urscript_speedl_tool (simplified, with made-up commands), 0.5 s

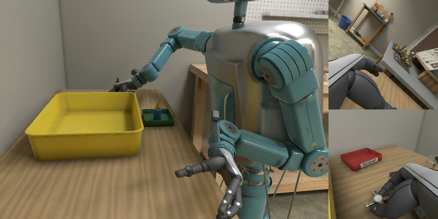R -228 367 1147, -43 77 -47, -74 0 68, 13, tips 16 26 125, 16 64 126, 6 45 62. L 84 313 420, -78 13 -61, -62 -17 77, 96, tips 15 12 123, 21 -106 124, 4 -106 125. Base. Camera 390, 1 33 95, 100 -4 0

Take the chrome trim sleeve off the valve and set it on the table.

right: speedl(in_tool([0.023, 0.064, -0.155, -0.20, 0.00, 0.24]), a=5)
right: rq_move(128)
right: set_thumb([-0.002, -0.050, 0.000])
right: set_index([-0.001, 0.054, 0.000])
right: set_middle([0.000, -0.004, 0.022])
left: speedl(in_tool([0.000, 0.000, 0.000, 0.00, 0.00, 0.00]), a=5)
left: rq_move(0)
left: set_thumb([0.000, 0.000, 0.000])
left: set_index([0.000, 0.000, 0.000])
left: set_middle([0.000, 0.000, 0.000])
set_base([0.000, 0.000, 0.000])
